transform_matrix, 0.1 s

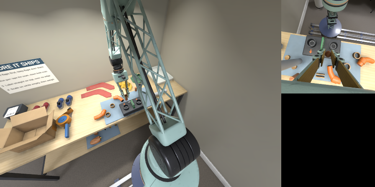R 591 -157 175, -34 8 -93, 25 97 -1, 26. Base. Camera 39 156 856, 51 -47 -73, -68 -73 0
matrix: -0.904 0.252 -0.345 0.591 0.238 0.968 0.084 -0.157 0.355 -0.006 -0.935 0.175; gripper: 0.026
base: 0.000 0.000 0.000

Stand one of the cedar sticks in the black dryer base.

matrix: -0.898 0.255 -0.358 0.559 0.236 0.967 0.096 -0.126 0.371 0.002 -0.929 0.174; gripper: 0.000
